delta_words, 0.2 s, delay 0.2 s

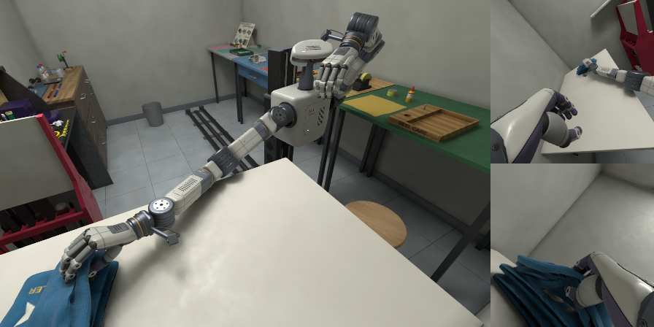R -389 482 273, -58 46 -67, -31 -89 -35, 10, tips 16 39 122, 21 64 126, 4 63 125, -13 60 123, -27 60 109. L 230 255 705, -16 97 -20, 68 26 69, 22, tips 15 -28 124, 21 -66 125, 4 -65 125, -13 -67 121, -28 -68 109. Base. Camera 1362, -3 58 81, 100 5 0

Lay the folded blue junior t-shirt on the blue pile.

R right 5 down 3 near 1 tipaway 1 tipleft 1 close 10t502523490i499482494m500492497r500497499l500500500 L right 6 down 3 near 3 tipaway 0 open 1t500501500i500499500m500500500r500500500l500501500 B501500501
